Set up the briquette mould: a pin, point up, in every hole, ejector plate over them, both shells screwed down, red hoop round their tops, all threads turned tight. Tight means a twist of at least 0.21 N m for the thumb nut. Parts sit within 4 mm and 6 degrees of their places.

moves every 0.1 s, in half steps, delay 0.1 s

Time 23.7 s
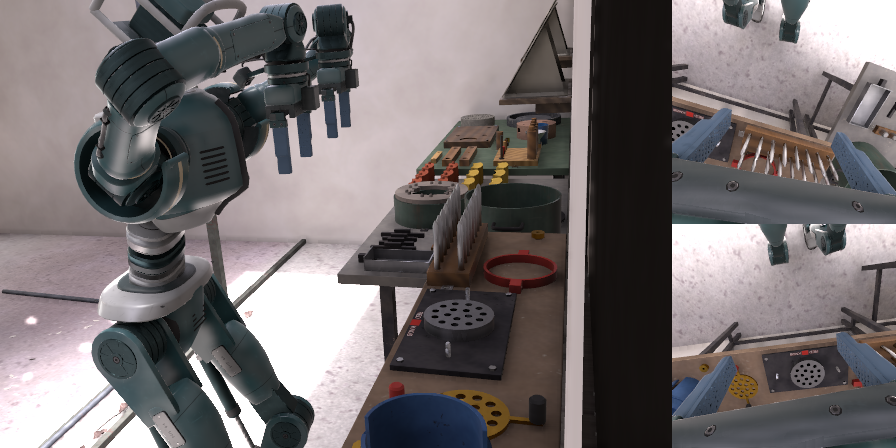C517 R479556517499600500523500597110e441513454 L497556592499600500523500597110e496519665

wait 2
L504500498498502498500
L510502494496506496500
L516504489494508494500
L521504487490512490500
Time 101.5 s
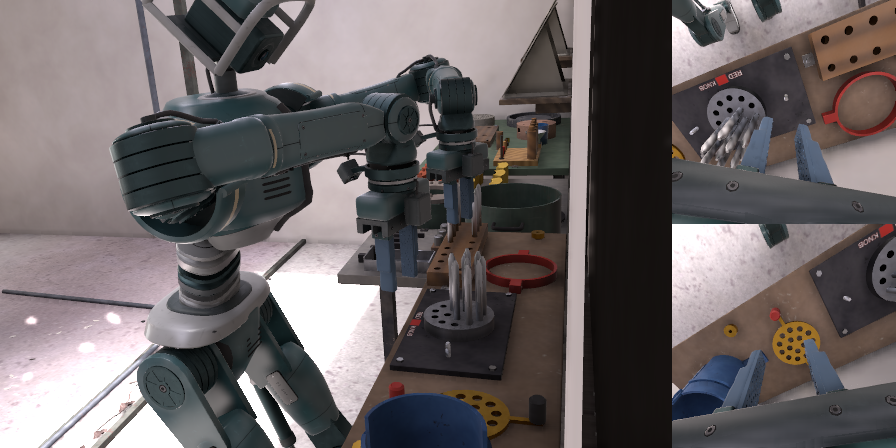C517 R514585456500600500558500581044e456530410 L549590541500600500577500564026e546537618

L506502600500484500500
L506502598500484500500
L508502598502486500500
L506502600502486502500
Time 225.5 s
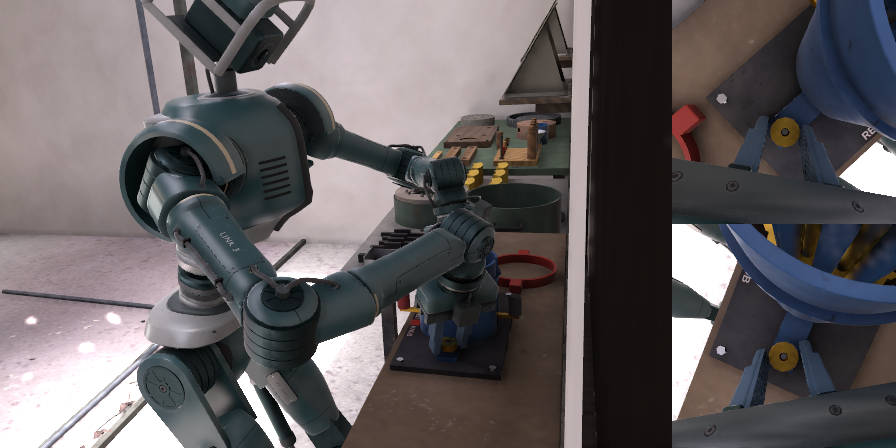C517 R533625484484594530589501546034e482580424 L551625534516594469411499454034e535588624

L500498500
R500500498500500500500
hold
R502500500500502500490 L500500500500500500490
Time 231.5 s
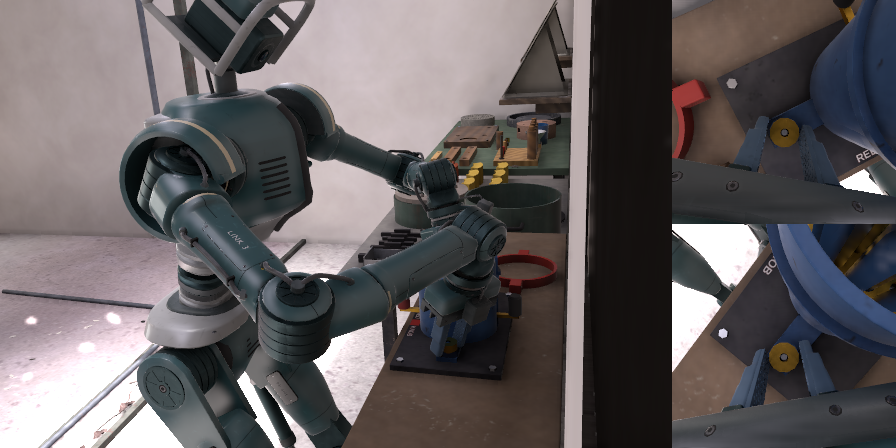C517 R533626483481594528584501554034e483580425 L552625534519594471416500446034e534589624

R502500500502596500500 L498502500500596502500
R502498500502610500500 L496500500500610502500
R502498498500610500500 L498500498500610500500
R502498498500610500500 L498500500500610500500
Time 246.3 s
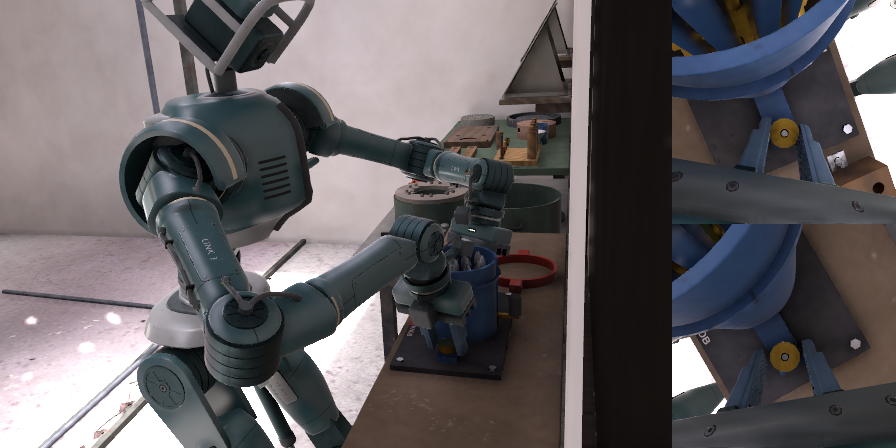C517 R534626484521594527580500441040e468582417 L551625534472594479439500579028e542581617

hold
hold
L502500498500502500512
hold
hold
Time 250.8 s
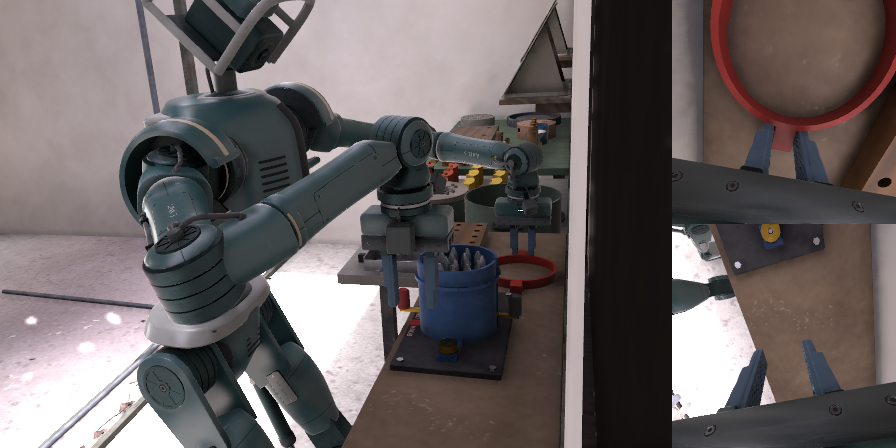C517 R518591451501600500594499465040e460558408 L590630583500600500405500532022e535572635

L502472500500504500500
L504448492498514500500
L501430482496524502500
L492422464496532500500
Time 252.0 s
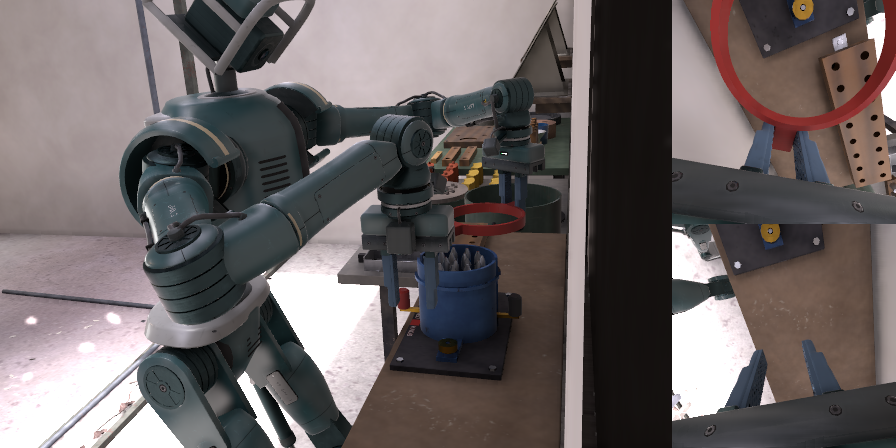C517 R518591451501600500594499465040e460558408 L575591552500600500445500584022e547554619

Re500500500 L470458417498534502500e520454441
L472464415498536502500e517458433
L474470417498536502500e513470431
L476476415498536502500
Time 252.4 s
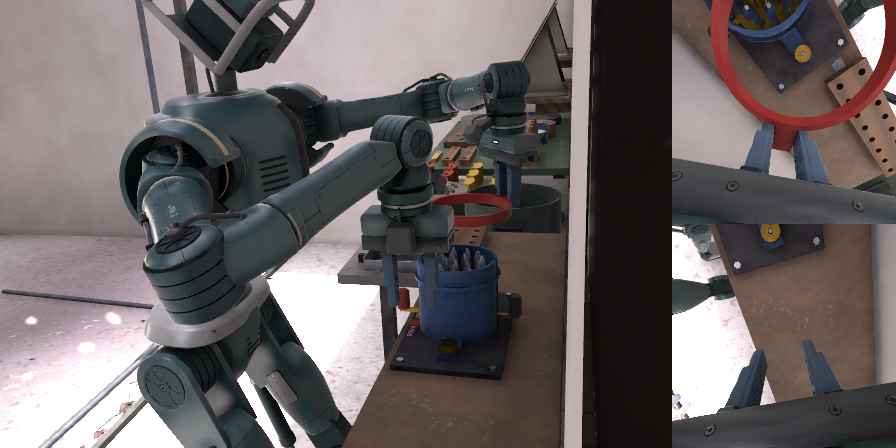C517 R518592451501600500594499465040e460558408 L569584533500600500470500595022e551545604

L478482413498536502500
L478486413498536502500
L479492419500536500500
L483508431500534500500
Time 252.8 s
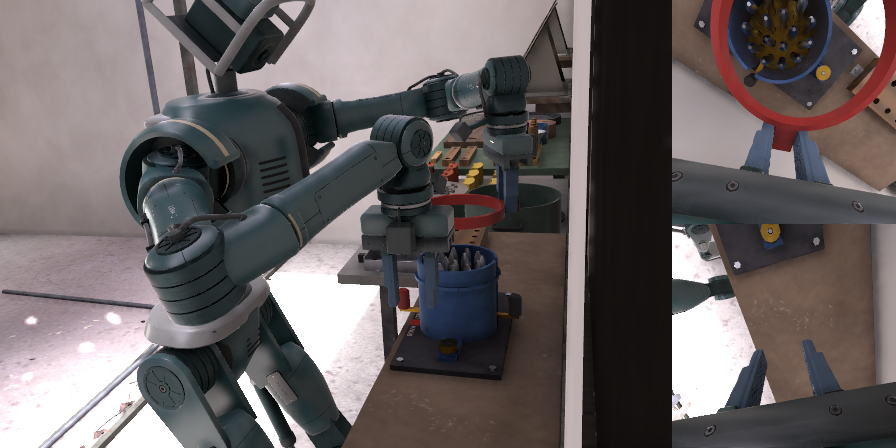C517 R518591451501600500594499465040e460558408 L565581514501600500498500600022e552543586

L486526445498534502500
L488544456498536504500
L491554468500532502500
L493548482500524502500
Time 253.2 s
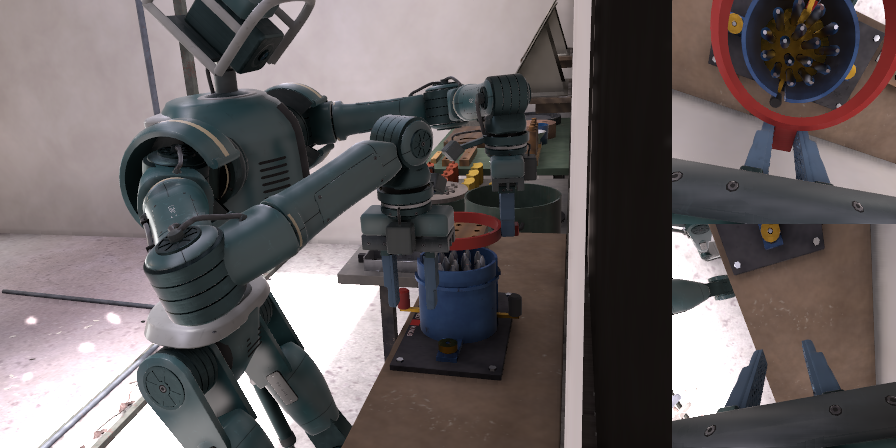C517 R518591451501600500594499465040e460558408 L562590504501600500524500597022e551547578

L496532492500516502500
L498514498
hold
L498496500502500504500
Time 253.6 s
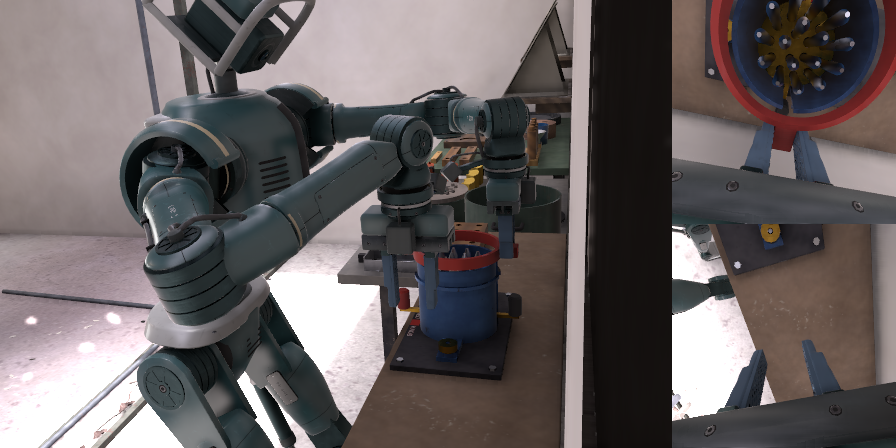C517 R518591451501600500594499465040e460558408 L562595503501600499531500595022e551550577

hold
hold
L500498502
L500500502500500504500
L500502502
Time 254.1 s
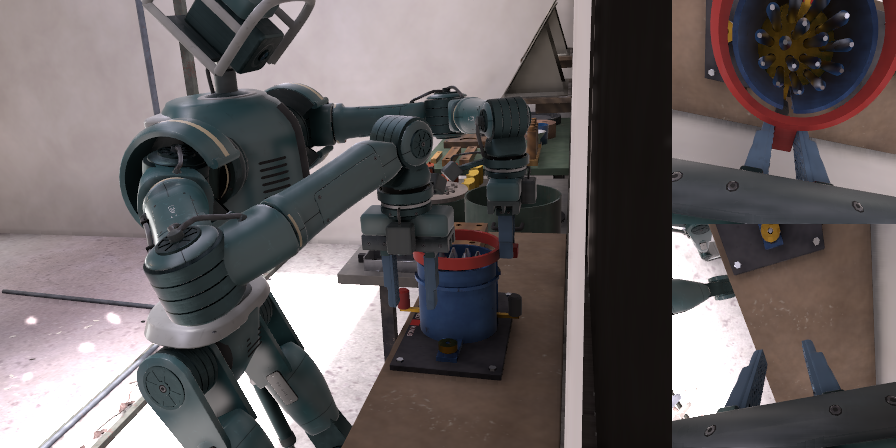C517 R518591451501600500594499465040e460558408 L562595503500600500531500595022e551550577

L500502500
L498504500
L498506500
L498508502
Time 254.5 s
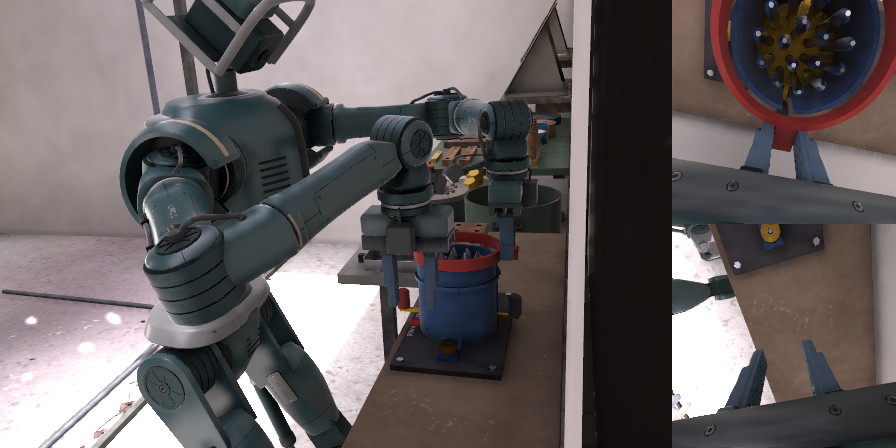C517 R518591451501600500594499465040e460558408 L562596503500600500531501595022e551551577

L498508502
L500510500
L500508500
L500508500
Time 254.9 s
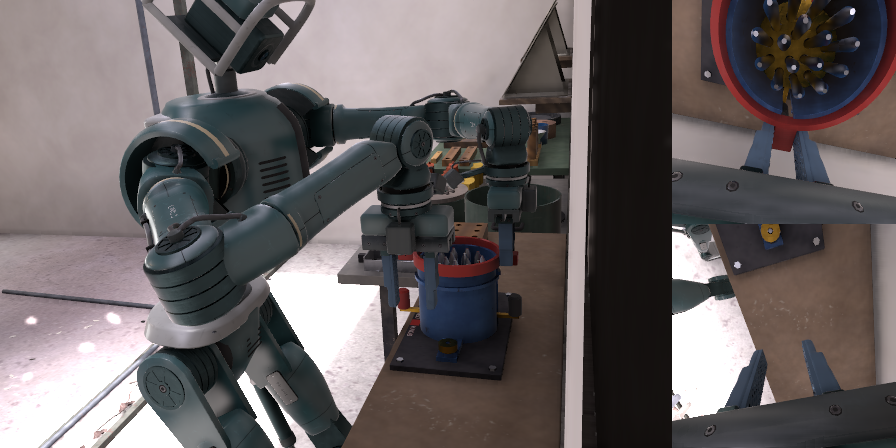C517 R518591451501600500594499465040e460558408 L562599503499600500531501595022e551552577

L500508502
L500508502
L500508500
L500508500
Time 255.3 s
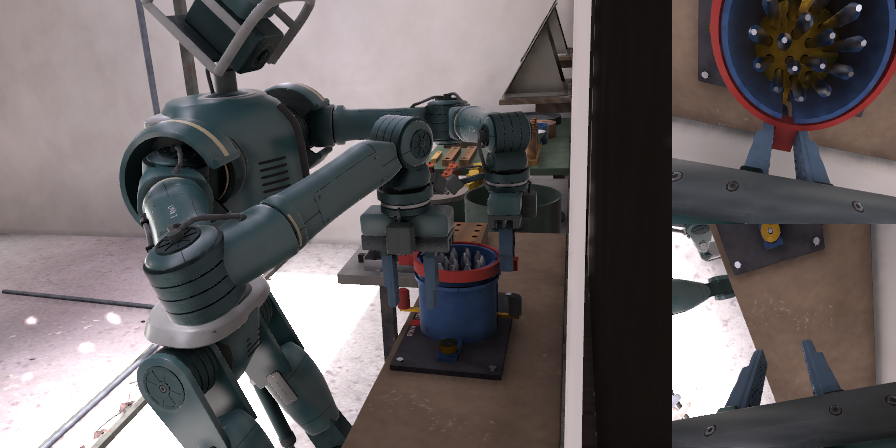C517 R518591451501600500594499465040e460558408 L562601503499600500531501595022e551553577

L500506500
L500504502
hold
hold
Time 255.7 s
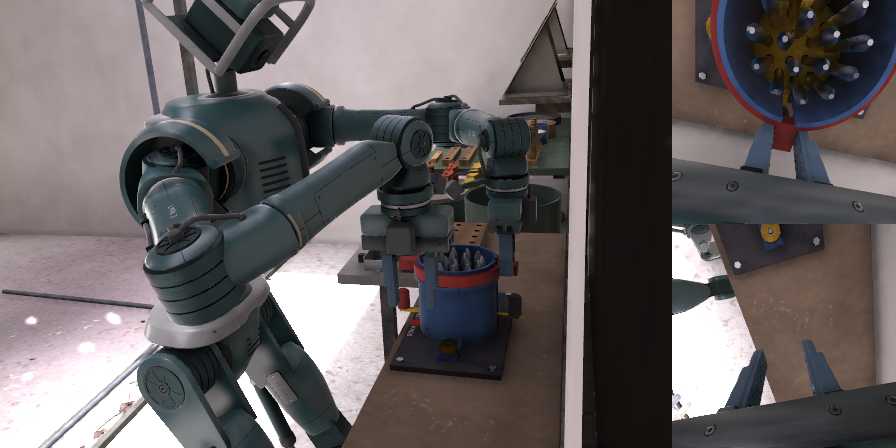C517 R518591451501600500594499465040e460558408 L562603503499600500531501595022e551554577

L500500500500500500518
hold
hold
hold
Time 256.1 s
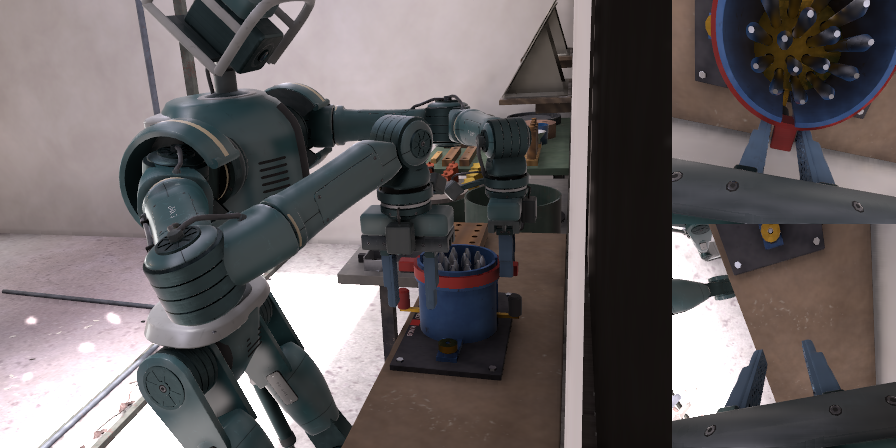C517 R518591451501600500594499465040e460558408 L562603503500600499531501595037e551554577

L498498500
L498486500
L500468500
L500446502
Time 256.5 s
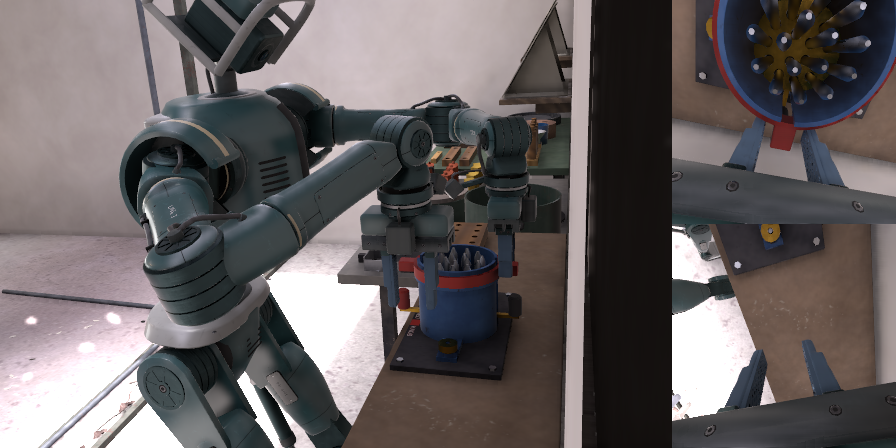C517 R518591451501600500594499465040e460558408 L562602503499600500531501595040e551553577

L498430510500500500520
L494428536
L489440567
L486462589e504474588
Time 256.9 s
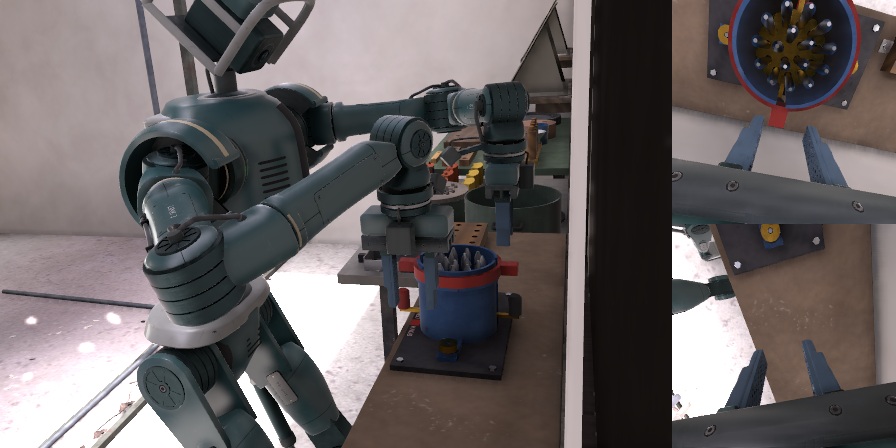C517 R518592451501600500594499465040e460558408 L561588507500600499531501595048e552547580

L482482599e498474600
L480490601
L480492601
L482492601
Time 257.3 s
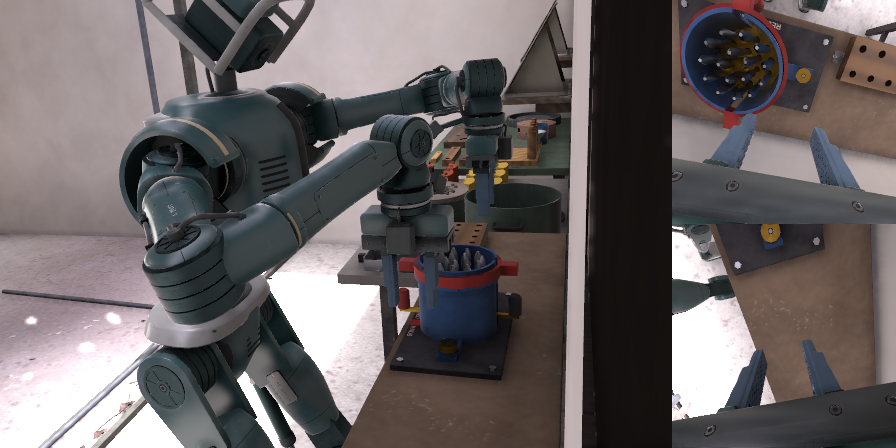C517 R518591451501600500594499465040e460558408 L557582527500600499531501595060e551542601

L484492595
L487494571
L492498544
L497500520
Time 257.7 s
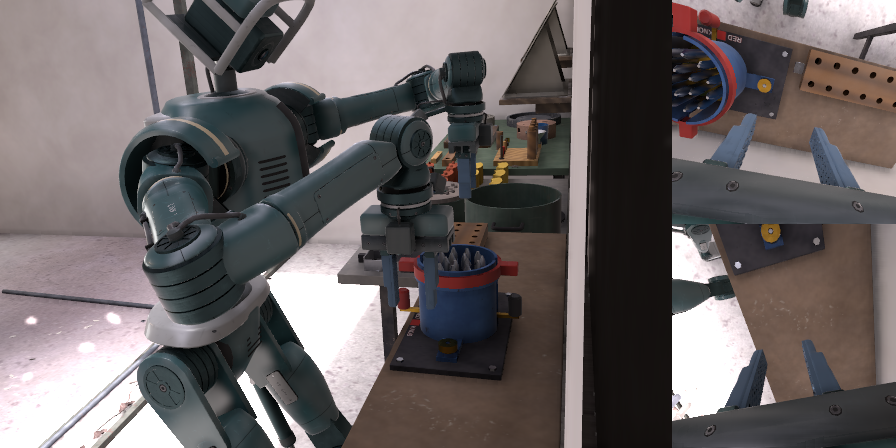C517 R518591451501600500594499465040e460558408 L554580548500600499531501595060e546543622

R500500500 L498500506
hold
hold
hold
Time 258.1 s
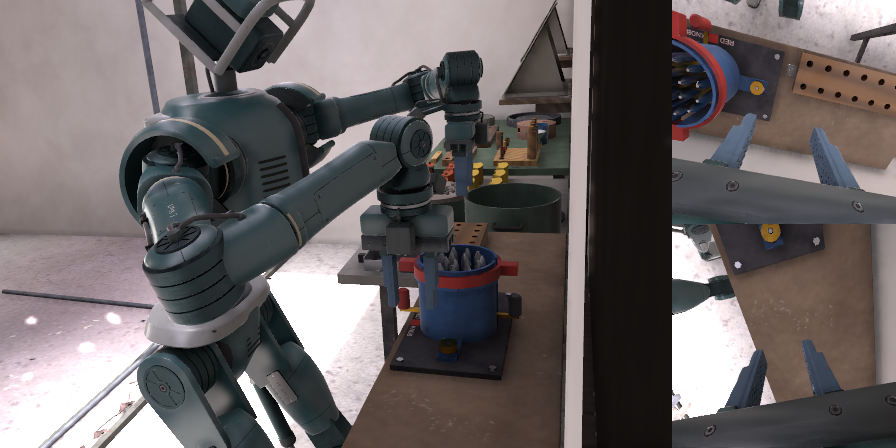C517 R518591451501600500594499465040e460558408 L553580550499600499531501595060e545543622

hold
hold
hold
hold
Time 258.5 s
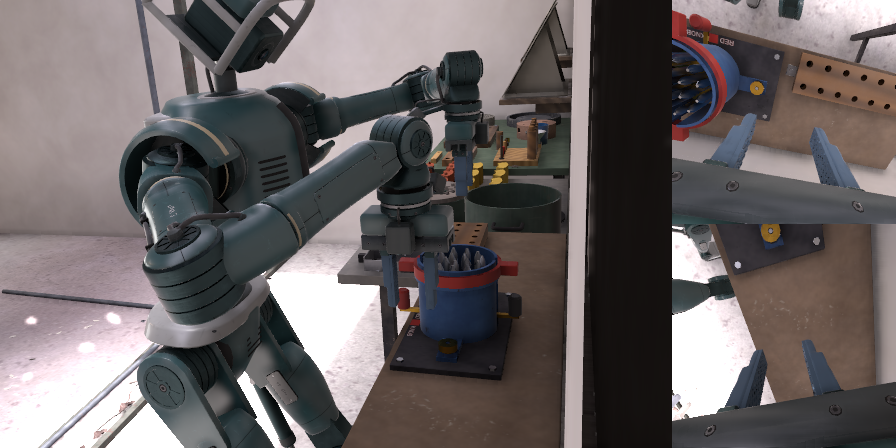C517 R518591451501600500594499465040e460558408 L553580550499600499531501595060e545543622

hold
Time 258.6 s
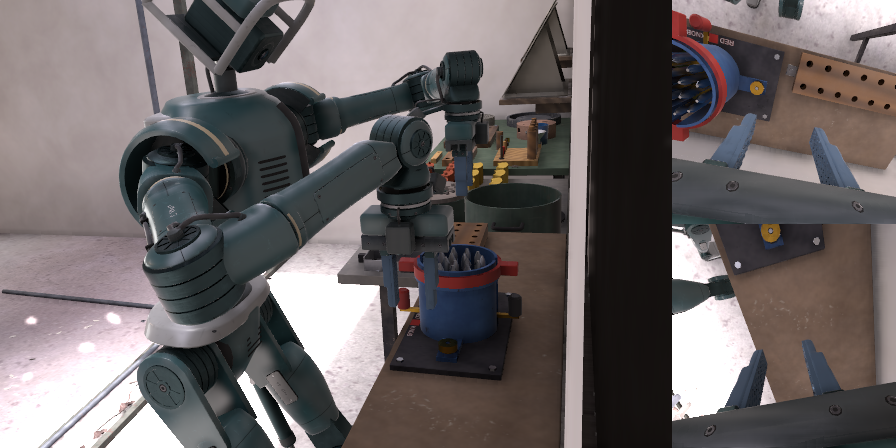C517 R518591451501600500594499465040e460558408 L553580550499600499531501595060e545543622

hold
hold
hold
hold
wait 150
done
